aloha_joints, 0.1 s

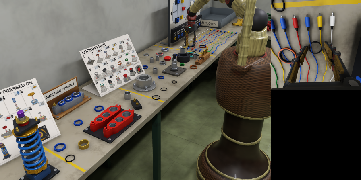R joints 26 69 8 47 0 56 50, 757 -349 20, 0 0 -100, 97 25 0, 56. Torso joints 257. Base. Camera -675 1423 799, 69 -54 -48, -64 -77 -5
[0.449, 1.196, 0.147, 0.823, 0.000, 0.974, 0.867, 0.43, 0.257, 0.000, 0.000, 0.000]

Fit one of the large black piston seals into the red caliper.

[0.452, 1.201, 0.145, 0.818, 0.009, 0.981, 0.859, 0.14, 0.257, 0.000, 0.000, 0.000]
